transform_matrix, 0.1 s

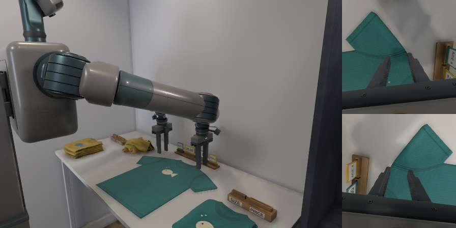R 709 -162 62, 0 -1 -100, -100 -7 0, 46. L 689 138 62, 0 1 -100, 100 6 0, 46. Base. Camera -114 -859 582, 64 73 -22, 75 -66 -2
right matrix: 0.069 -0.998 0.000 0.709 -0.998 -0.069 -0.005 -0.162 0.005 0.001 -1.000 0.062; gripper: 0.046
left matrix: -0.063 0.998 -0.003 0.689 0.998 0.063 0.005 0.138 0.005 -0.003 -1.000 0.062; gripper: 0.046
base: 0.000 0.000 0.000

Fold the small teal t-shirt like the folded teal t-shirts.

right matrix: 0.069 -0.998 0.001 0.706 -0.998 -0.069 -0.005 -0.164 0.005 -0.001 -1.000 0.037
left matrix: -0.062 0.998 -0.002 0.686 0.998 0.062 0.006 0.135 0.006 -0.002 -1.000 0.036
